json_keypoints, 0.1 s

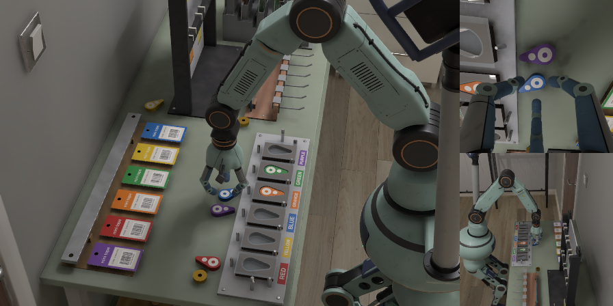R 408 -20 839, 0 0 -100, 91 -43 0, 45, tips 0 -31 147, 26 15 147, -26 16 147. Base. Camera 163 1198 2121, 14 -72 -68, -98 -18 0
{"arm": {"points": [408.6, -20.1, 959.3, 378.6, -6.6, 839.4, 437.4, -34.2, 839.2], "thumb": [0.0, -30.6, 146.8], "index": [26.3, 15.2, 146.8], "middle": [-26.1, 15.6, 146.7]}, "base": [0.0, 0.0, 0.000]}

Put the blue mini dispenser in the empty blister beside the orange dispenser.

{"arm": {"points": [408.2, -20.3, 956.6, 378.6, -6.6, 836.5, 437.7, -34.6, 836.6], "thumb": [0.0, -30.7, 146.8], "index": [26.6, 15.4, 146.8], "middle": [-26.0, 15.6, 146.8]}}
